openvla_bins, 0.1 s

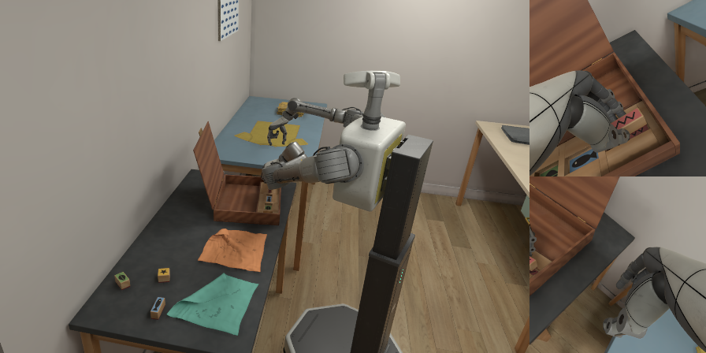R 68 -189 2358, 4 93 35, -100 5 -1, 34, tips 13 16 134, 16 85 135, 7 47 80, -11 43 71. L 31 18 2205, -3 79 61, 100 8 -5, 14, tips 16 -33 135, 24 -64 136, 7 -63 135, -11 -62 131. Base. Camera 1118, 4 -88 -46

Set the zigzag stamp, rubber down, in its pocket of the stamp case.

128 128 128 128 128 128 84 128 128 128 128 128 128 128 128 128 128 128 128 127 130 129 127 130 130 0 128 128 128 128 128 128 128 128 128 128 128 128 128 128 128
